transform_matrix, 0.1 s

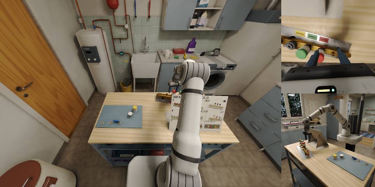R 687 -157 169, 1 -1 -100, -11 99 -1, 58. Base. Head 0 42. Camera 7 150 753, 74 0 -67, 0 -100 0
matrix: -0.994 -0.107 0.007 0.687 -0.107 0.994 -0.006 -0.157 -0.006 -0.007 -1.000 0.169; gripper: 0.058
base: 0.000 0.000 0.000
head: 0.001 0.734

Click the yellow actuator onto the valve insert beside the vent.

matrix: -0.981 -0.194 0.006 0.673 -0.194 0.981 0.003 -0.103 -0.007 0.002 -1.000 0.158
